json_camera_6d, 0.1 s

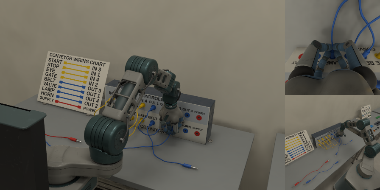R 140 174 1612, 8 79 61, -35 -55 76, 11, tips 0 -11 155, 13 0 156, 0 19 158, -20 0 157. Base. Camera 1625, 5 -92 -38
{"arm": {"position": [0.140, 0.174, 1.612], "rotation": [-0.933, 0.271, -0.235, -0.351, -0.550, 0.758], "gripper": 0.011, "thumb": [0.000, -0.011, 0.155], "index": [0.013, 0.000, 0.156], "middle": [0.000, 0.019, 0.158], "ring": [-0.020, 0.000, 0.157]}, "base": [0.000, 0.000, 0.000]}

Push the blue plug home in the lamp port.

{"arm": {"position": [0.143, 0.171, 1.620], "rotation": [-0.932, 0.278, -0.232, -0.353, -0.555, 0.754], "gripper": 0.000, "thumb": [0.000, 0.000, 0.149], "index": [-0.007, 0.000, 0.144], "middle": [0.000, -0.007, 0.144], "ring": [0.005, 0.000, 0.144]}, "base": [0.000, 0.000, 0.000]}
